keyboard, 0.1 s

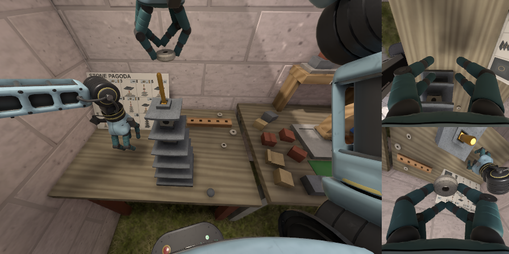R -65 91 340, -11 96 24, -91 0 -41, 38, tips 19 -26 131, 19 28 131, -19 6 125, -19 -6 125. L -233 404 295, 0 100 0, 4 0 100, 40, tips 18 28 131, 19 -28 131, -19 -28 131, -19 28 131. Base. Camera 1252, 0 73 68, 100 0 0

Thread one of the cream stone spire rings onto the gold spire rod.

R> r2 s12 e3 x15
